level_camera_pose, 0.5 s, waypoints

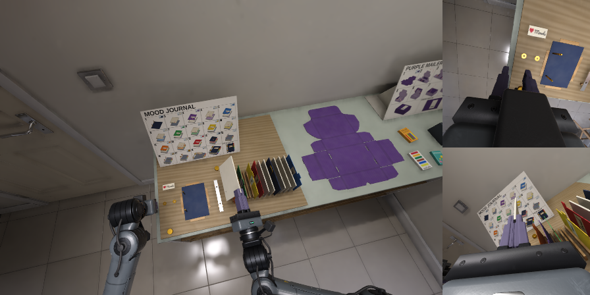R 63 657 163, -21 0 98, 87 47 19, 3. L -279 743 130, -5 97 25, 98 0 21, 30. Base. Head 0 62. Camera 1689, 0 88 47, 100 0 0
R516664291479500598587547519003 L430686282495597525598500521030 B500500500 E500500

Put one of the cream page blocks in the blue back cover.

R498680285480505598550586506000
